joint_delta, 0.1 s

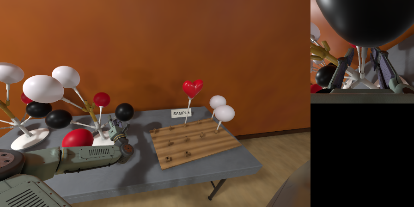R joints -43 106 123 129 18 -90 104, 812 -65 209, 99 0 15, 12 -64 -76, 41. Torso joints 606. Base. Camera 234 -45 639, 74 -42 -52, -50 -87 0

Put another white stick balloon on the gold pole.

R490489512553521452515494 B500500500
